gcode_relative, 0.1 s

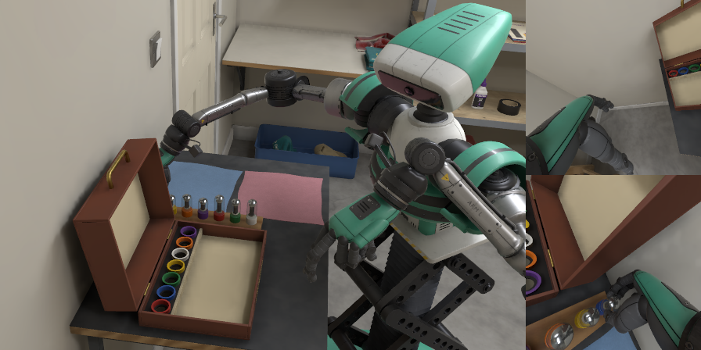R 607 -368 67, -1 -1 -100, 99 12 -1, 19, tips 15 30 124, 24 64 125, 5 63 124, -10 40 63, -21 39 57. L 457 303 339, 0 0 -100, -100 0 0, 96, tips 15 12 123, 23 -106 124, 6 -106 125, -10 -40 66, -21 -39 59. Base. Camera 890 860 931, -38 -76 -53, -91 41 6

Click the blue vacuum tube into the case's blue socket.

T1 G91 G1 X0.1 Y0.1 Z15.9 A0.0 B0.0 C0.0 S4.5
